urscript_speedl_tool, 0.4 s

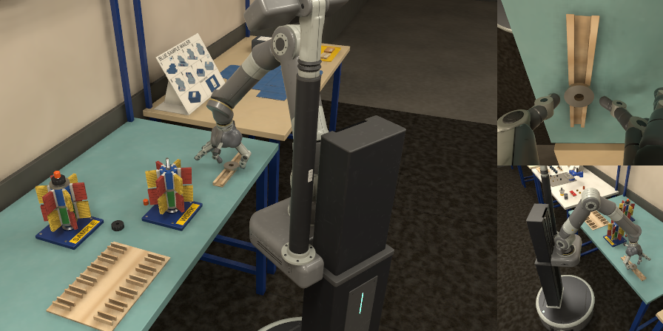R -75 946 1619, 8 96 25, -93 -2 38, 72, tips 0 -49 176, 30 124 157, 0 46 178, -30 122 159. Base. Camera 986, 0 51 86, 100 1 0

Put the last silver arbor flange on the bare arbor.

speedl(in_tool([0.008, 0.001, 0.028, 0.00, 0.00, 0.00]), a=5)
rq_move(135)
set_thumb([0.000, 0.000, 0.000])
set_index([0.000, 0.000, 0.000])
set_middle([0.000, 0.000, 0.000])
set_ring([0.000, 0.000, 0.000])
set_base([0.000, 0.000, 0.000])
